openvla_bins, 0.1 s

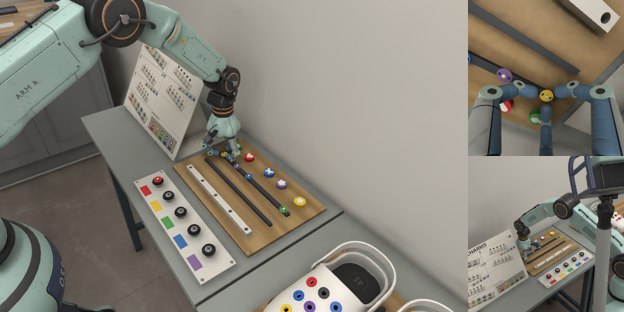R -28 -4 1016, 2 78 63, -57 -51 65, 29, tips 0 -23 132, 20 11 132, -20 12 133. Base. Camera 640, -2 -78 -63

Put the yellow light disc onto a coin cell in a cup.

128 128 128 128 128 128 53 128 128 128 128 128 128 128 128 128 128 128 128
